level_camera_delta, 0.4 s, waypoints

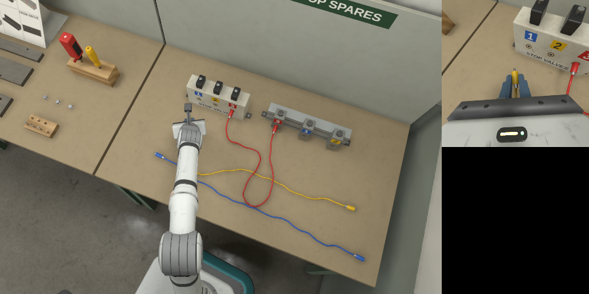R -120 1145 538, -9 75 65, 99 -1 14, 13. Camera 1250, 0 93 36, 100 0 0

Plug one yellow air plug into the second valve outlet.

R565534526501554500487
